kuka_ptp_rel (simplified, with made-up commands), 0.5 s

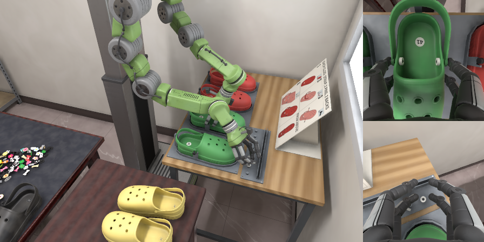R joints -1 -17 29 74 -9 -51 134, 574 -251 60, 68 -24 -69, -33 -94 0, 21, tips 19 -19 146, 18 19 147, -18 19 147, -18 -19 147. L joints -32 -13 66 27 50 -119 -18, 352 -24 54, -31 1 -95, 2 100 0, 110, tips 19 55 149, 18 -70 146, -18 -61 144, -18 45 148. Torso joints 792. Base. Camera 571 -1011 898, -28 70 -66, 94 34 -3

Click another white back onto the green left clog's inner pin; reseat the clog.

R: PTP_REL {A1 -0.02, A2 0.10, A3 -0.02, A4 -0.09, A5 -0.01, A6 -0.01, A7 0.02}
R: GRIP(21.7)
L: PTP_REL {A1 0.71, A2 4.05, A3 -3.19, A4 -2.99, A5 1.08, A6 -0.19, A7 -0.78}
L: GRIP(94.3)
L: SET_thumb({thumb_x 0.1, thumb_y 21.8, thumb_z 6.4})
L: SET_index({index_x 0.5, index_y -36.9, index_z 12.0})
L: SET_middle({middle_x 0.5, middle_y -35.1, middle_z 19.0})
L: SET_ring({ring_x 0.5, ring_y 29.0, ring_z 20.0})
